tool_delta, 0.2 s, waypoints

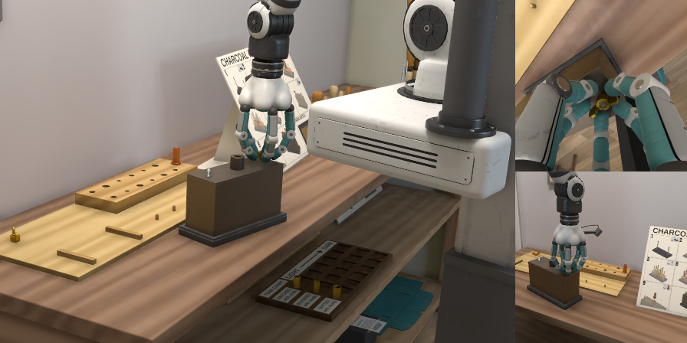R 34 444 1598, 0 100 0, 80 0 -60, 26, tips 0 -20 146, 20 -7 146, 12 17 146, -13 18 147, -19 -7 147. Base. Camera 580, 2 29 96, 100 -6 0

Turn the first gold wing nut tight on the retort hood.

R500499499500500499498t500500500i499500501m500500500r502498500l499500500 B499499500
